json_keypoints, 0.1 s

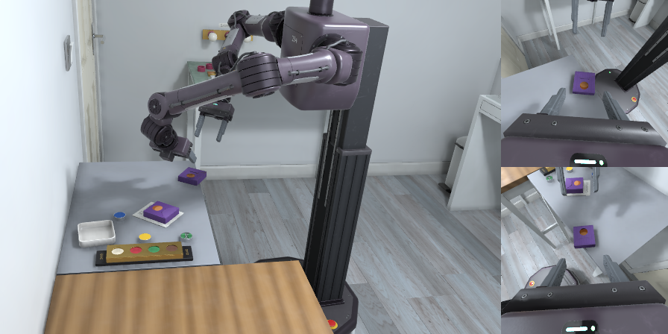R 358 -104 115, 38 52 -77, 80 -60 0, 70. L 473 51 115, -43 -59 -68, -81 59 0, 70. Base. Camera 708 1441 778, -28 -85 -44, -96 27 8
{"right": {"points": [312.2, -165.8, 206.6, 322.0, -77.1, 114.7, 394.0, -130.5, 114.6]}, "left": {"points": [524.8, 121.7, 196.9, 436.9, 77.3, 114.9, 509.6, 24.4, 114.9]}, "base": [0.0, 0.0, 0.000]}

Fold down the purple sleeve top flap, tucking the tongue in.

{"done": true}
